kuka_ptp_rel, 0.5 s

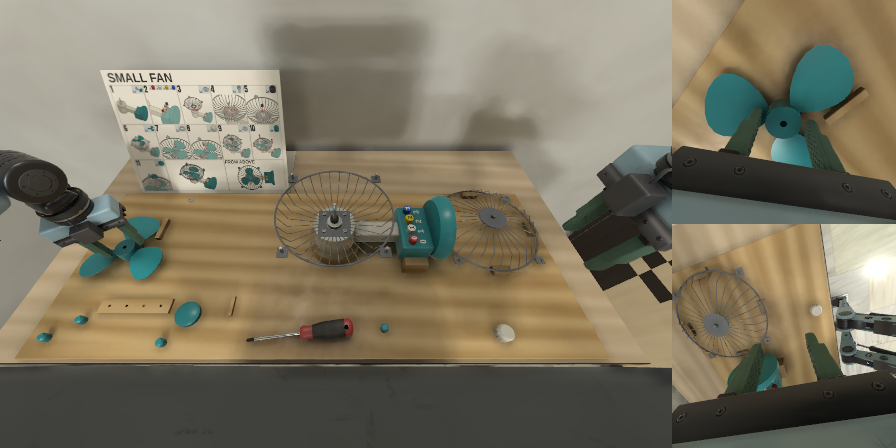R joints 115 78 -68 130 -80 103 -33, 374 -349 228, 1 1 -100, -100 7 -1, 52. L joints 106 74 -89 96 85 -77 -126, 474 480 47, 0 0 -100, 53 -85 0, 54. Torso joints 365. Base. Head 0 55. Camera 201 0 516, 58 0 -82, 0 -100 0

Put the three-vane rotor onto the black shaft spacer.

L: PTP_REL {A1 -0.04, A2 -0.30, A3 -0.01, A4 -0.41, A5 0.15, A6 -0.34, A7 -0.14}
L: GRIP(14.0)
